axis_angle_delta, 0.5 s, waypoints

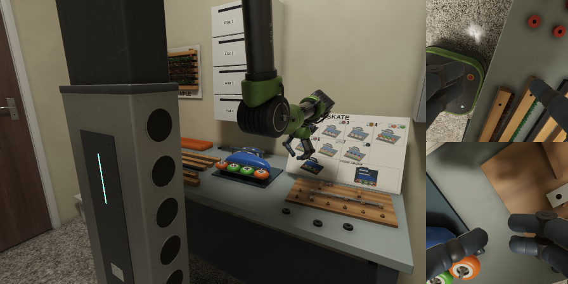R 489 -222 114, 0 3 -100, -40 -91 -2, 17, tips 0 -17 127, 12 18 129, -12 18 129. L 220 500 165, 0 0 -100, 97 23 0, 65, tips 0 42 146, 12 -40 147, -12 -41 146. Base. Camera -413 -450 426, 79 55 -26, 57 -82 -3

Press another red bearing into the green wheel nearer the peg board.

right position: 4.3 -12.0 -5.4; rotation: -0.06 0.01 -1.00 30.1; gripper: 2.4; thumb: 0.0 -0.4 0.2; index: 0.0 0.2 0.1; middle: 0.0 0.3 0.1
left position: -0.1 0.0 0.0; gripper: 6.5; thumb: 0.0 0.0 -0.1; index: 0.0 0.0 0.0; middle: 0.0 0.0 0.0
base: 0.0 0.0 0.0
